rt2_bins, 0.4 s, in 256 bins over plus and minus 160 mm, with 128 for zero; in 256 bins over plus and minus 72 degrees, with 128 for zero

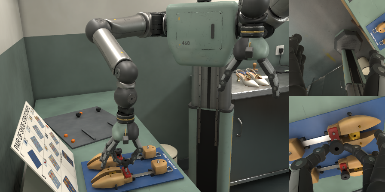R 581 -123 936, 4 -5 -100, 58 -81 6, 24, tips 0 -22 144, 23 77 145, 0 19 146, -23 81 144. L 498 257 1207, 0 0 -100, 0 -100 0, 126, tips 0 76 145, 23 -74 147, 0 -74 147, -23 -74 147. Base. Camera 1325 354 1429, -85 -45 -29, -45 89 -4

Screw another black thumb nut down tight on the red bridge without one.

0 127 127 124 128 128 128 237 128 128 128 128 128 128 128 128 128 128 128 128 128 128 128 128 128 128 0 128 128 128 128 128 128 128 128 128 128 128 128 128 128 128
